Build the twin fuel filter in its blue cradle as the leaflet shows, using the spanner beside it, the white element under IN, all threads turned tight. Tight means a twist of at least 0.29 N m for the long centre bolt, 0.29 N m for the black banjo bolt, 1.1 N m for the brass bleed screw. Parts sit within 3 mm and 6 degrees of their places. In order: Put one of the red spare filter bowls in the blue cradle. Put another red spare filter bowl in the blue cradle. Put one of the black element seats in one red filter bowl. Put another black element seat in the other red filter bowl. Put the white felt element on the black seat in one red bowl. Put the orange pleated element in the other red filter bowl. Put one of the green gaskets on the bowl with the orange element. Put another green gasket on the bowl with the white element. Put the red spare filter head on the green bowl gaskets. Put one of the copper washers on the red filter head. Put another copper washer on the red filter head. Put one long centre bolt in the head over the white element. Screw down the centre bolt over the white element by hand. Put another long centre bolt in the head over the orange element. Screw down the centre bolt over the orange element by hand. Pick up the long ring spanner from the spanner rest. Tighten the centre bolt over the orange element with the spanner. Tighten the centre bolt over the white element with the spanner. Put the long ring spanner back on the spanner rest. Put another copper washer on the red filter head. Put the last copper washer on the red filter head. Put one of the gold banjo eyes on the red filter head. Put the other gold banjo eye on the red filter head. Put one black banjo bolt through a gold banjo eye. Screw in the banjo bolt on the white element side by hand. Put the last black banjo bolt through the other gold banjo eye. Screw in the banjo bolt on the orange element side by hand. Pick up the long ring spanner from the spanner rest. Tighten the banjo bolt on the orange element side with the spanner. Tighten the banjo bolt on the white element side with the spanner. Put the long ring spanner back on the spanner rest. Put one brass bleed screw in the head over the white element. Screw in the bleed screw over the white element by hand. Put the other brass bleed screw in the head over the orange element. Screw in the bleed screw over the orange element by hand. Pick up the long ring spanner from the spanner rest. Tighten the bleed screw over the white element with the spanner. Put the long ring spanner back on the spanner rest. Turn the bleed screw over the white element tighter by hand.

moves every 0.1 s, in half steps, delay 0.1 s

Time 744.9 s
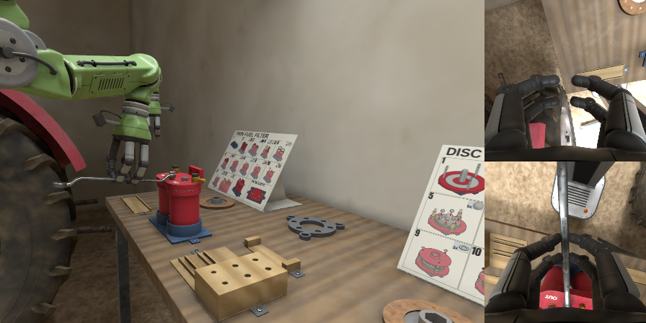C508 R428536414486598484426501567006t519489646i518511646m482511646r482489645e405480354 L406521542500600499533500406015t519515631i518484631m482485631r482516631e371472475

hold
R498500497
hold
hold
R499494496
R499488496
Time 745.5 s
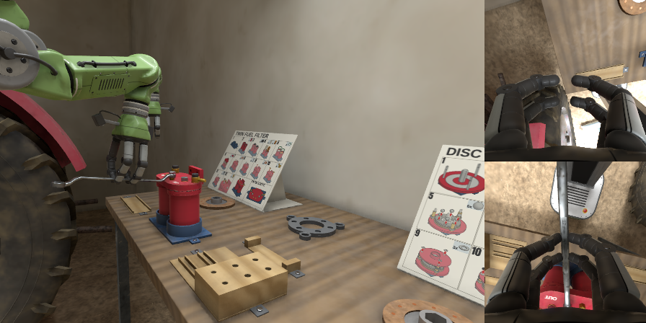C508 R428536414486598484426501567006t518489646i518511646m482511645r482489645e405480354 L406521542500600499533500406015t519515631i518484631m482485631r482516631e371472475

R499486496
R499486498
R500484503498500504500
R500482507496500505500
R501490504
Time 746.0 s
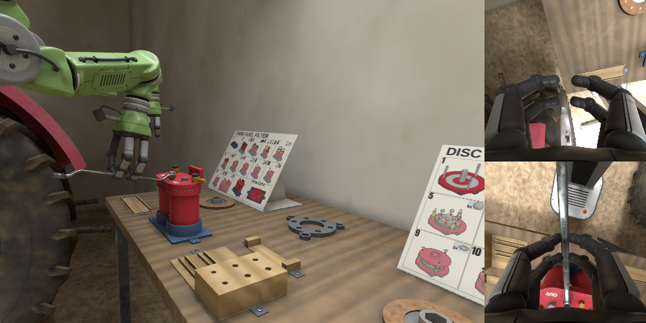C508 R428533415484597482426500567006t519489646i518511645m482511646r482489646e406477356 L406521542500600499533500406015t519515631i518484631m482485631r482516631e371472475

R501504502
R501508502
R503508500
R502504499
R499500496
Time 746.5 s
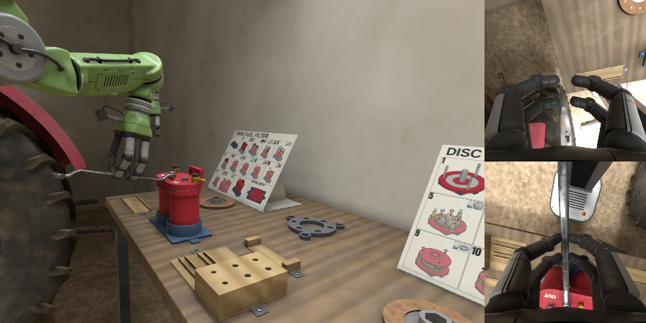C508 R428535415483597482426500568006t519489646i518511646m482511645r482489646e406479356 L405521542500600500533500406015t519515631i518484631m482485631r482516631e371472475

R496498495
R495500494500500500500
R491502494502502499500
R489506496503506498500
R490506497503506498500
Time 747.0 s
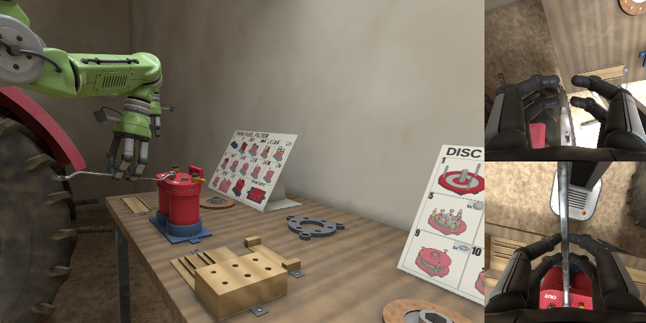C508 R427535415484597483427500568006t518489646i518511646m482511645r482489646e405480355 L406521542500600499533500406015t519515631i518484631m482485631r482516631e371472475

R495506496503502498500
R501506494502496499500
R505506494502492499500
R508504491500492500500
R510500493498492501500
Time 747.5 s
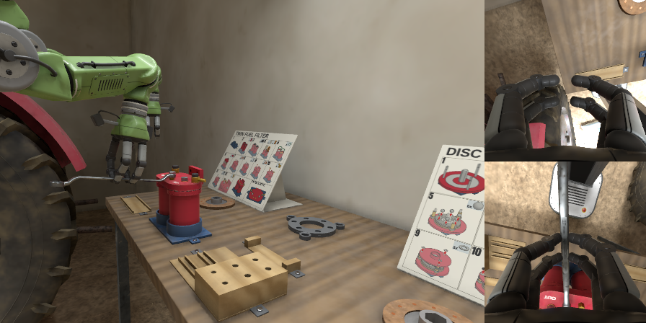C508 R428537414486598485426500567006t519489646i518511646m482511645r482489646e405481353 L405521542500600500533500406015t519515631i518484631m482485631r482516631e371472475

R505498494498494501500
R499496496498498501500
R494496499498502501500
R492498503498506501500
Rt500527484m500463476r500538475
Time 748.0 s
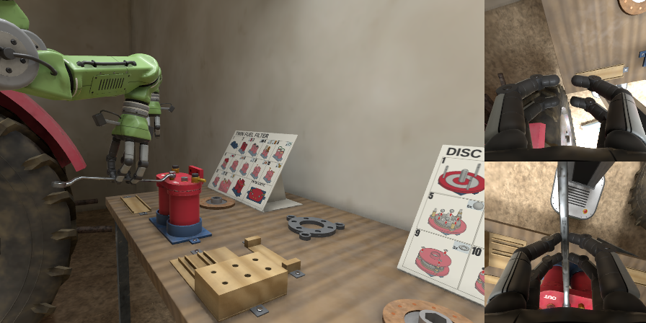C508 R428536414486598484425500566006t519489646i518511646m482511645r482489646e405480354 L406521542500600499533500406015t519515631i518484631m482485631r482516631e371472475

hold
hold
hold
R489498508498514501500
R479496518500528500500
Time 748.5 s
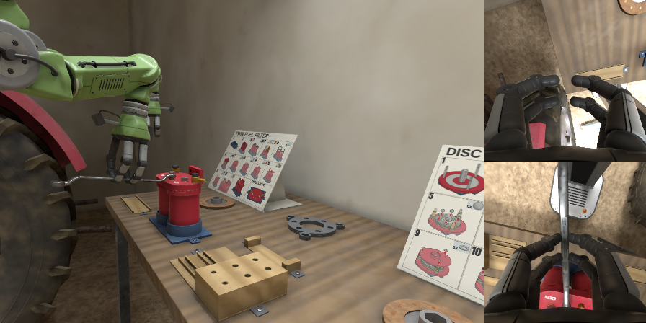C508 R427536415485598484429501570006t519489646i518510646m482511645r482489646e405481355 L406521542500600500533500406015t519515631i518484631m482485631r482516631e371472475

R475496526500532500500e502506513
R476498528501532502500e504506515
R478498531501530502500
R480496533501528502500
R480496537501526502500
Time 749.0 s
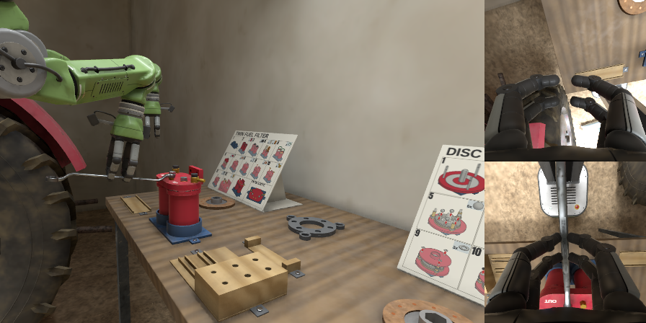C508 R421536423482598489450501587006t519488646i518510645m482511645r482489646e406484358 L406521542500600500533500406015t519515631i518484631m482485631r482516631e371472475

R481496539501524502500
R484494542500524500500
R485494541501524502500
R491494532501516502500i500463474m500466478
hold
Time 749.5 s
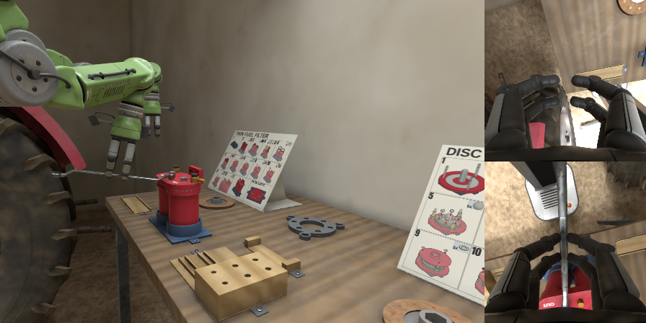C508 R418537430480598492469501595006t519487646i518509645m482509645r482487646e407486363 L406520542500600500533500406015t519515631i518484631m482485631r482516631e371472475

hold
hold
R498494511503502500500
R498494514503504500500
R498492514
hold
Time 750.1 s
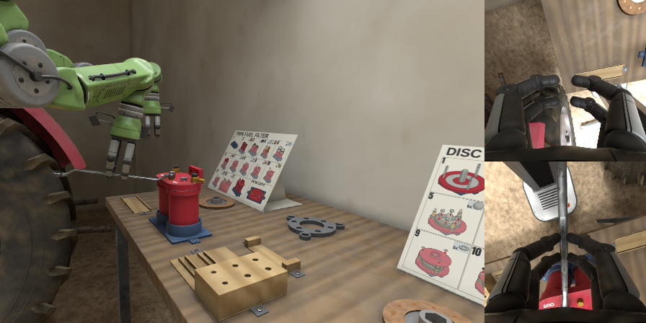C508 R417537431480598493472501596006t519487646i518509645m482509645r482487646e407486363 L406520542500600500533500406015t519515631i518484631m482485631r482516631e371472475

hold
R501496494503496500500
R506498481505492496500
R504502482502492493500t499530482r500540473
R502504489504496492500
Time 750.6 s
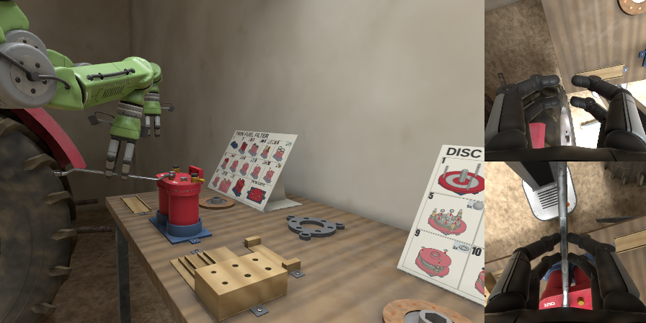C508 R418537429482598494469500595006t519488646i518509645m482510645r482488646e406487360 L406521542500600499533500406015t519515631i518484631m482485631r482516631e371472475

R501502494504498492500
R500500493502500493500
R499494496t500529483r500539474
R502488499500500503500
R502480499498500507500
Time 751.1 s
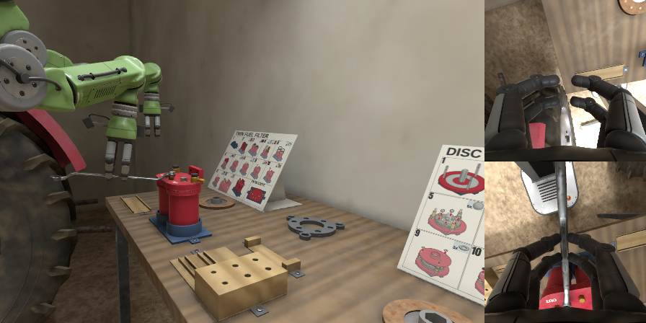C508 R418537428487599495468500595005t518488646i518509645m482510646r482488646e405487358 L406521542500600500533500406015t519515631i518484631m482485631r482516631e371472475

R502474499497500510500
R499480498
R499490498500500503500
hold
R499498496
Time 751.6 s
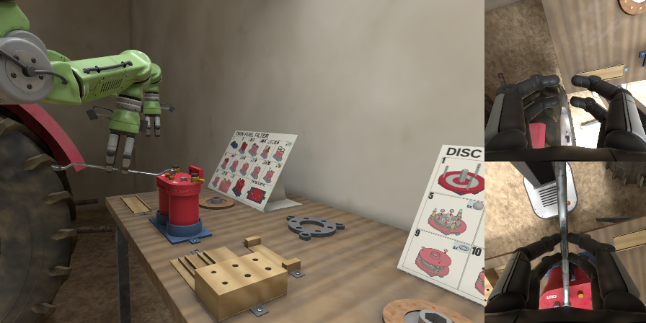C508 R418533429482598494468500595005t518488646i518509645m482510646r482488646e406485360 L406521542500600499533500406015t519515631i518484631m482485631r482516631e371472475

R501498494500496500500
R510498487498474501500
R519496478497450502500
R522494473496438505500
R521494474496440508500
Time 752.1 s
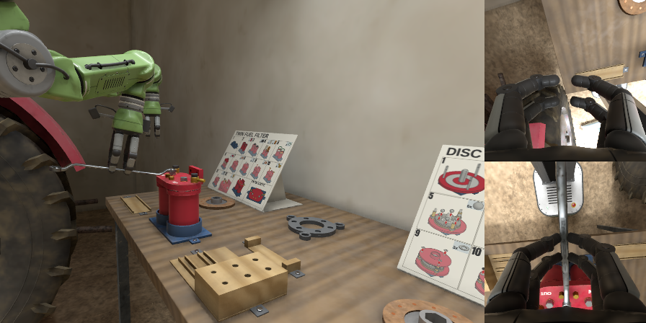C508 R421532425483598487442501581005t518488646i518509645m482510646r482488646e407480361 L406521542500600499533500406015t519515631i518484631m482485631r482516631e371472475

R514494482496460505500
hold
hold
hold
R497506500
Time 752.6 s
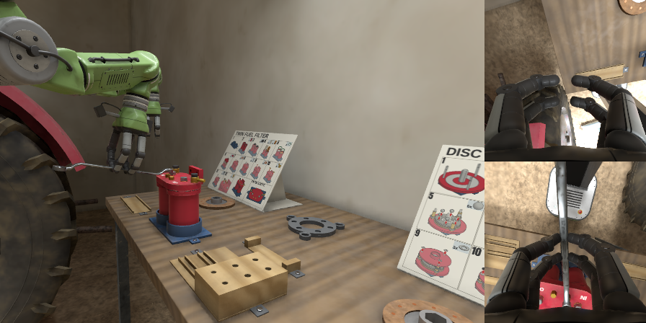C508 R423532423483597482428500570005t518488646i518509645m482510646r482488646e407477362 L406521542500600499533500406015t519515631i518484631m482485631r482516631e371472475

R496512501502502499500
R497514500
R499508498
R496504495
R494500492
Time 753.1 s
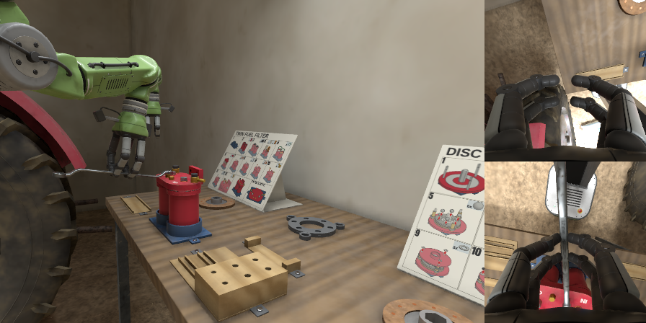C508 R423535424484597483429500570006t518488646i518509645m482510645r482488646e407480361 L406521542500600499533500406015t519515631i518484631m482485631r482516631e371472475

R493500490
R494500492
R492502496500502500500
R490506497502506499500
R492508499503506498500
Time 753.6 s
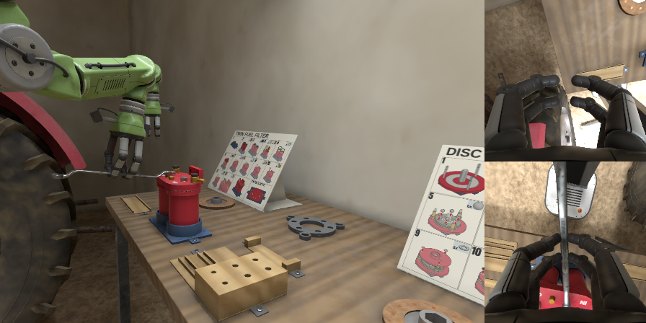C508 R421535423484597484430500571006t518488646i518510645m482510645r482488646e406481360 L406521542500600499533500406015t519515631i518484631m482485631r482516631e371472475

R495506496
R501506494502498499500
R507504492502494499500
R508502491500492500500t501530482i500464475
R510498493498492501500
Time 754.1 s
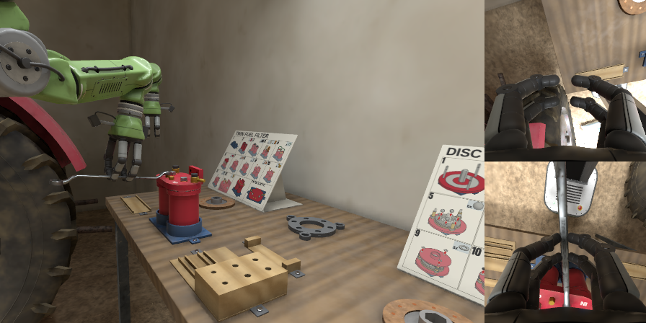C508 R422537423486598486428500570006t518488646i518510645m482510645r482488646e406482359 L405521542500600500533500406015t519515631i518484631m482485631r482516631e371472475

R505498494497494502500
R501498494
R496498498498504501500
R494498502498508501500
hold
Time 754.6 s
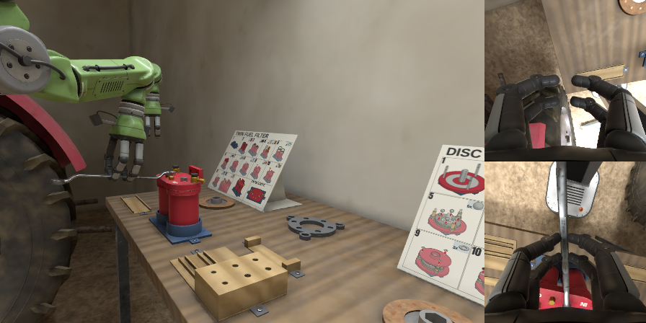C508 R422536423486598485428500570006t519488646i518510645m482510645r482488646e406481359 L406521542500600499533500406015t519515631i518484631m482485631r482516631e371472475

hold
hold
R487500512500516500500
R475498526500532500500
R472498533500536500500e503506520
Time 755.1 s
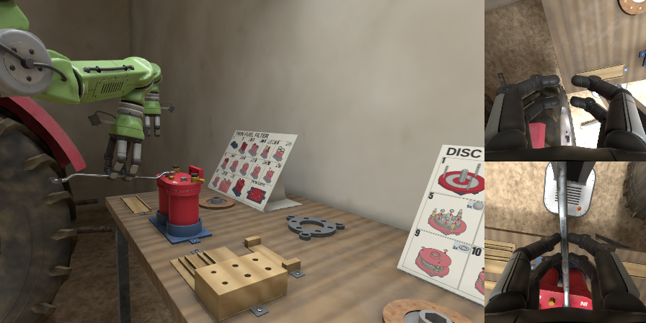C508 R419536425484598486437501577006t519488646i518510646m482510645r482488646e406483361 L406521542500600500533500406015t519515631i518484631m482485631r482516631e371472475

R474498535500534503500
R478498537500532503500
R480498537501530502500
R484498539501530502500i500462474
R486498538501528502500
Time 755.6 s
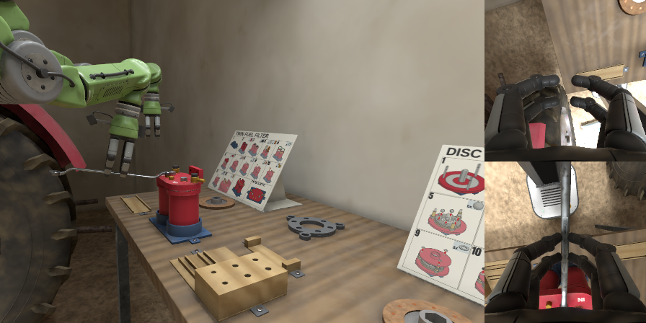C508 R414536436480598491462501593006t519489646i518511646m482510645r482488646e407485367 L406521542500600500533500406015t519515631i518484631m482485631r482516631e371472475

R491496524501518502500
hold
hold
hold
R499500508500510500500
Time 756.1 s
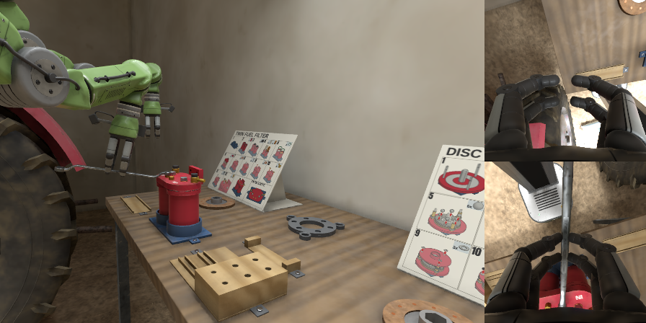C508 R413536439479598493471500596006t519490646i518511646m482509645r482488646e407486369 L406521542500600500533500406015t519515631i518484631m482485631r482516631e371472475

R496500521500524500500
R495498526501526502500
R498498524501522502500t499527483i500461473r500540473
R500498513501514502500
hold
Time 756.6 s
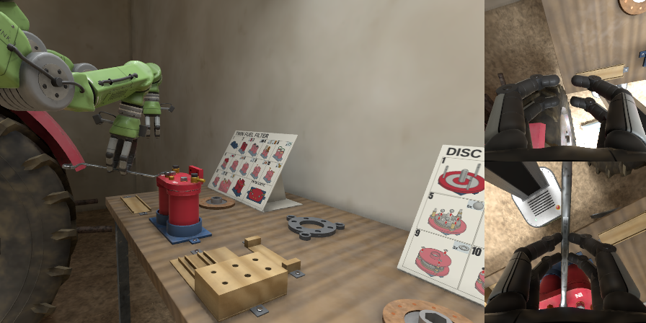C508 R412536445478598497490501599006t519489646i518511646m482510645r482488646e407487372 L406521542500600499533500406015t519515631i518484631m482485631r482516631e371472475

hold
hold
R499498508501508502500
R500500520500518500500
R500500527500522500500
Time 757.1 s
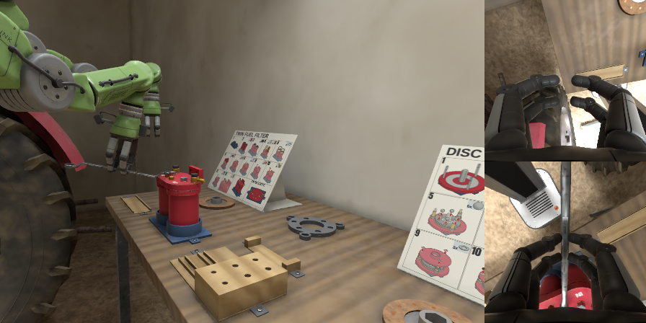C508 R412536447478598499497500600006t519489646i518511646m482510645r482488646e408488374 L406521542500600500533500406015t519515631i518484631m482485631r482516631e371472475

R501498524501520502500
R502498513501514502500
R501498502
hold
hold
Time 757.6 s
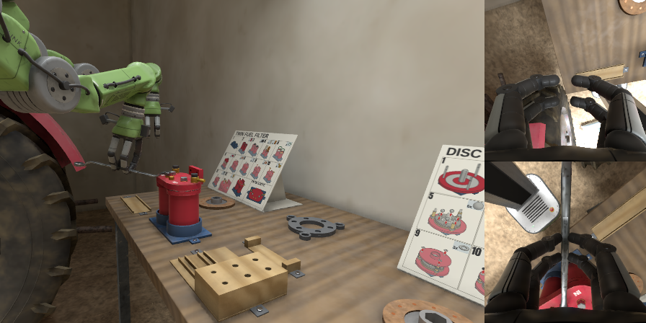C508 R412536451478598501508500600006t519489646i518511646m482510645r482488646e408488376 L405521542500600500533500406015t519515631i518484631m482485631r482516631e371472475

R502498509501508502500
R503498520501518502500
R506498525500522500500
R507498522500520500500
R504498512501514502500m500466479
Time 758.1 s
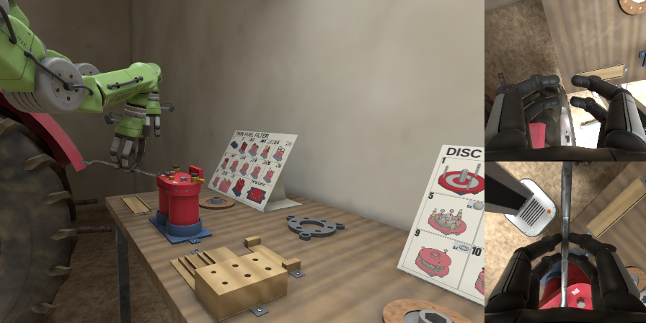C508 R413536456479598504522501598006t519490646i518511646m482510645r482488646e409488379 L406521542500600499533500406015t519515631i518484631m482485631r482516631e371472475

R502498503
hold
hold
R497502490500498497500
R496504485500498493500
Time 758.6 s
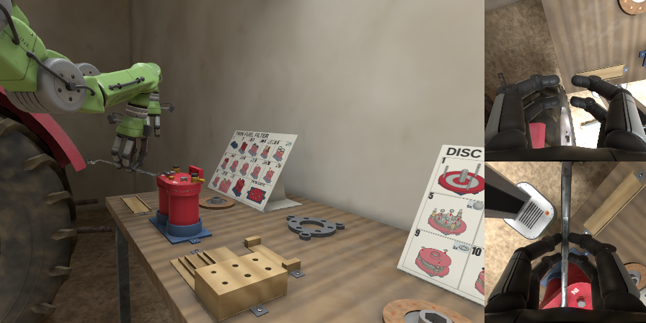C508 R413536456479598505525500597006t519489646i518511646m482510645r482488646e409488379 L406521542500600500533500406015t519515631i518484631m482485631r482516631e371472475

R498504487500498493500
R500504493500500493500
R498502497497500492500
R498500497498500494500
R499494498
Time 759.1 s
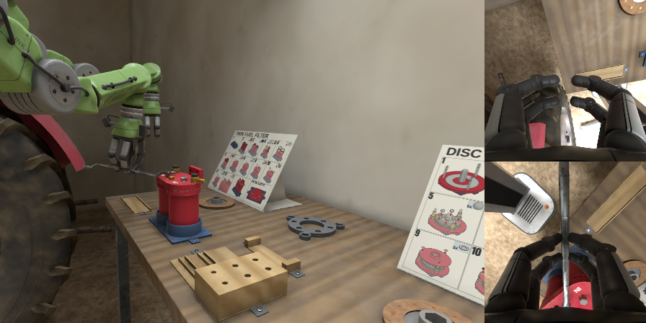C508 R413537455487599504524500597006t518489646i518511646m482511646r482489646e407488378 L406521542500600499533500406015t519515631i518484631m482485631r482516631e371472475

R500488497501500502500i500461472m500464477r500538474
R502478496502500506500
R502472496503500510500
R500480497502500509500
hold
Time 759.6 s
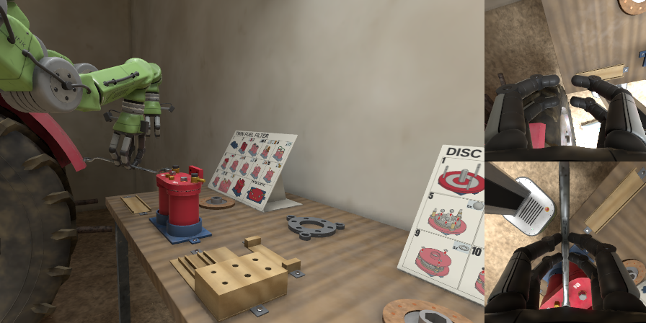C508 R413533455482598505524500597006t518489646i518511646m482511646r482489646e408487378 L406521542500600499533500406015t519515631i518484631m482485631r482516631e371472475

hold
R498496487500492500500
R495496476500482500500
R496496471500478500500
R497496470498478501500
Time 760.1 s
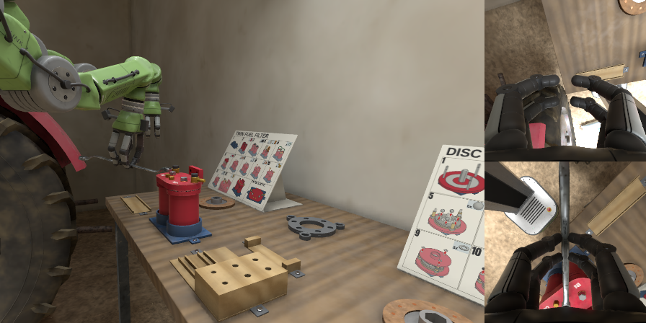C508 R412533452481598503514500599006t518489646i518511646m482511646r482489646e408487376 L406521542500600499533500406015t519515631i518484631m482485631r482516631e371472475

R500496463498474501500
R501496457500468503500
R503496453500464503500
R505496454500464503500
R508498454498466501500
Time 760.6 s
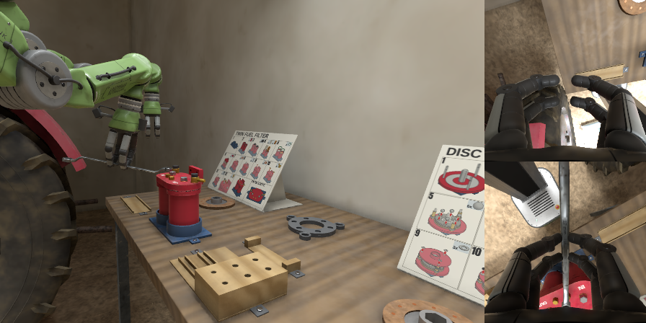C508 R413532441479598497485500599005t518489646i518511646m482511646r482489646e407486369 L406521542500600499533500406015t519515631i518484631m482485631r482516631e371472475

R510498453498466501500
R513496453498464501500
R517496455498464501500
R519498456498464501500
R521498457498464501500
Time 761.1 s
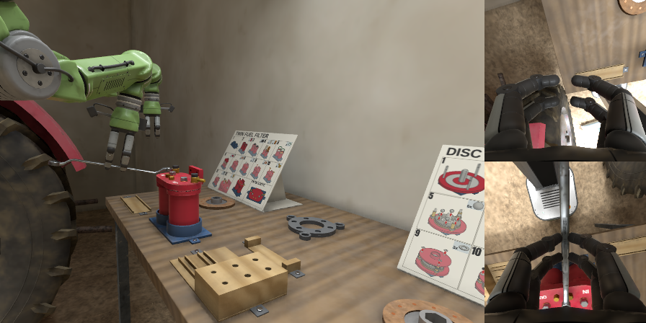C508 R417532429480597490455500589005t518489646i518511646m482511646r482489646e406482363 L406521542500600499533500406015t519515631i518484631m482485631r482516631e371472475

R525496459498464501500
R526496461498466501500
R527496462498466501500
R526496465498466501500
R518498477497478500500
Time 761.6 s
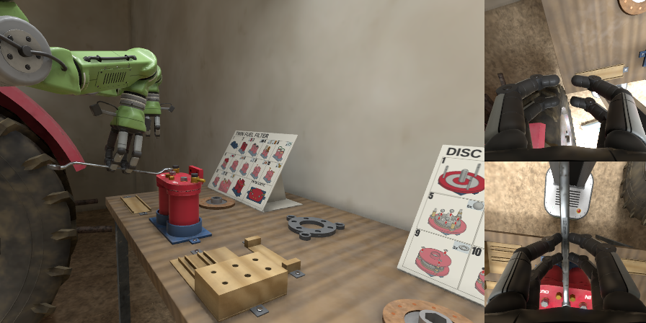C508 R424531420483597483429500571005t518489646i518511646m482511646r482489646e406477358 L406521542500600499533500406015t519515631i518484631m482485631r482516631e371472475

hold
hold
hold
R534478492501520494500
R571460485500540490500
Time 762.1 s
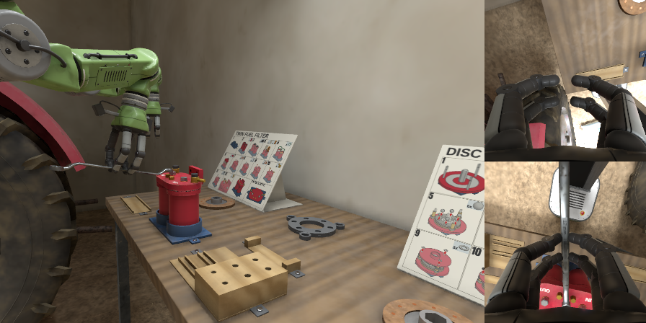C508 R430528418485597483433502574005t518489646i518511646m482511646r482489646e407476358 L405521542500600499533500406015t519515631i518484631m482485631r482516631e371472475

R593462481498552487500e522480506
R600478480496558485500e526490511
R604488479499560486500e530498513
R604490479499560486500
R602490479499560486500
